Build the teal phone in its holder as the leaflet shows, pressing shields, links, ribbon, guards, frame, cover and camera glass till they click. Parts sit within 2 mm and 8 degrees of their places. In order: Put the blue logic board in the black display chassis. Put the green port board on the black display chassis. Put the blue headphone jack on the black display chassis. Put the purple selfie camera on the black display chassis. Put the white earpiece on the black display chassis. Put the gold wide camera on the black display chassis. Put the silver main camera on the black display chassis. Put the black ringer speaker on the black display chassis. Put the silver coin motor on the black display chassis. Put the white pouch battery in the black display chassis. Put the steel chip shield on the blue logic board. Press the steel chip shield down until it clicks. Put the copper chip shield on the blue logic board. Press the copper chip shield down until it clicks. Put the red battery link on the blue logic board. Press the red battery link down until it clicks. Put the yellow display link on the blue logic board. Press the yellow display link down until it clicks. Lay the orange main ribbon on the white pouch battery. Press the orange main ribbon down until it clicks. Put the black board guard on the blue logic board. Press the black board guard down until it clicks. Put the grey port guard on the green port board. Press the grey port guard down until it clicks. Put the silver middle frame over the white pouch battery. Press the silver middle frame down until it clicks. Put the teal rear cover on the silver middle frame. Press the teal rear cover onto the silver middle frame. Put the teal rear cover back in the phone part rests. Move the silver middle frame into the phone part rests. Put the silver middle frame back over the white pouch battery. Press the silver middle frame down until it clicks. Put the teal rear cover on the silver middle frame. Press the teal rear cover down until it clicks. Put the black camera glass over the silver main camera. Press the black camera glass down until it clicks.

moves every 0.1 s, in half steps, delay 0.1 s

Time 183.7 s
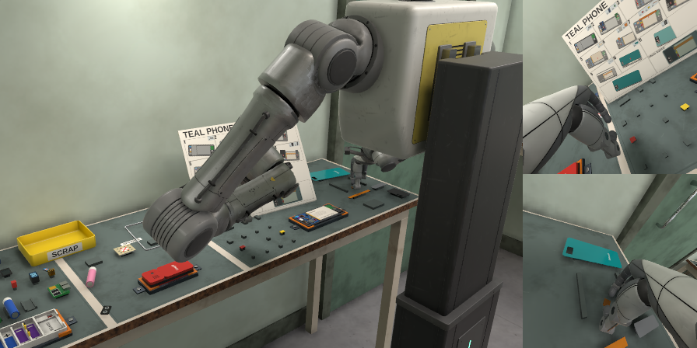C521 R585671660491600500500500600009t517532622i518569624m507547580r489544571e668585612 L489648547500600500564500424008t517466622i518432623m507453580r489457572e469601446

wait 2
Rt500502500i500498500
Rt501505500i500495500
Rt501505500
Rt501505500i500495500
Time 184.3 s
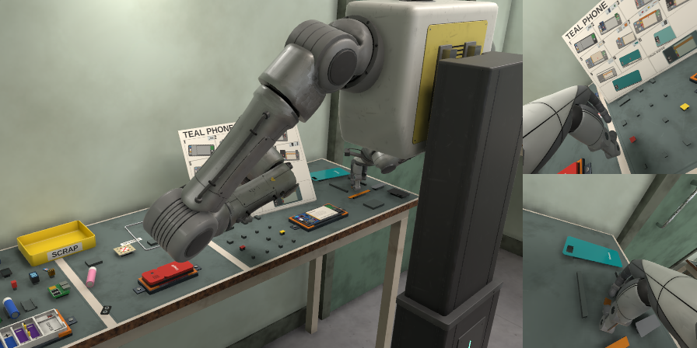C521 R585671660491600500499500600005t517535622i518566624m507547580r489544571e668585612 L489648547500600500564500424008t517466622i518432623m507453580r489457572e469601446

Rt501505500i501495500
Rt501505500
Rt500502500i500498500
Rt500503499i500498499m500500499r500500499
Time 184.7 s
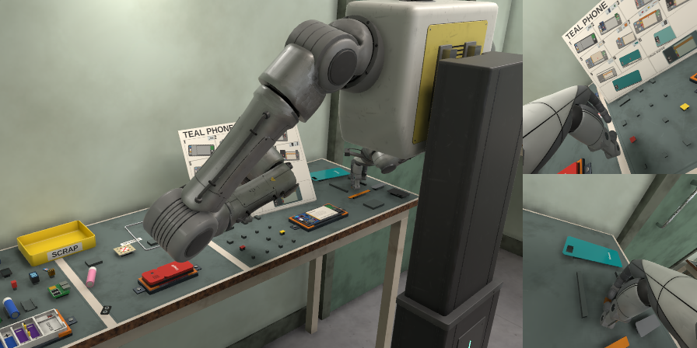C521 R585671660491600500499500600000t518539623i519563624m507547580r489544571e668585612 L489648547500600500564500424008t517466622i518432623m507453580r489457572e469601446

Rm500500497r500500497
R499496498
R499492498m500500497r500500497
R500486500
